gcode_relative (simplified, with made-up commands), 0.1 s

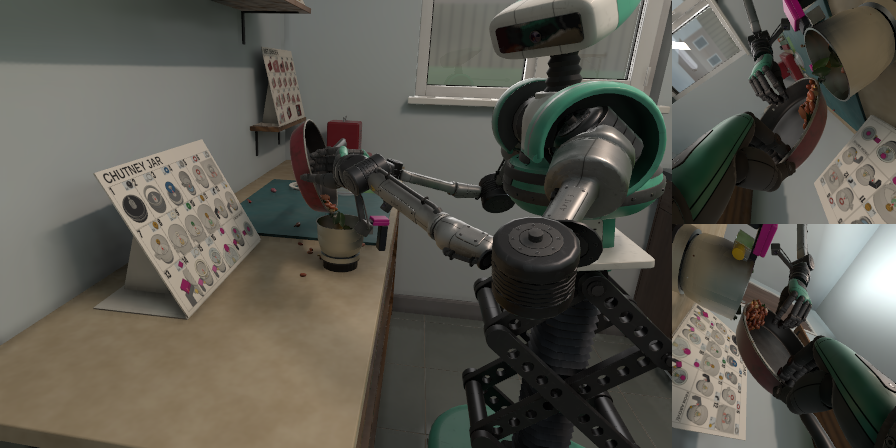R 543 -141 990, 94 35 -1, -32 87 37, 0, tips 15 41 124, 21 53 126, 4 52 125, -13 55 122, -27 53 108. L 553 64 1026, 92 -35 -16, 35 94 2, 0, tips 16 -41 124, 22 -52 126, 3 -52 125, -11 -53 120, -27 -58 109. Base. Camera 332 1004 1244, 16 -94 -32, -98 -17 3

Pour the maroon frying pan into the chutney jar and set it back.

T1 G91 G1 X12.9 Y-0.3 Z0.9 A0.0 B-1.1 C-0.1 S0.0
T1 M100 (ring) -0.3 -1.0 -0.8
T2 G91 G1 X13.0 Y-0.3 Z0.9 A0.3 B-0.5 C0.1 S0.0
